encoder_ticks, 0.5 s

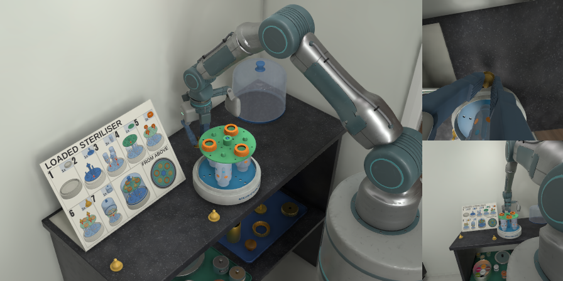R joints 3 51 87 0 42 -151, 657 -30 899, 1 -1 -100, -52 -86 0, 17. Torso joints 246. Base. Camera -221 1066 2101, 46 -60 -65, -80 -60 -1
2078,2625,3034,2043,2527,328,17,246,0,0,2048

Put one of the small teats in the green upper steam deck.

2072,2501,3075,2046,2613,493,14,246,0,0,2048
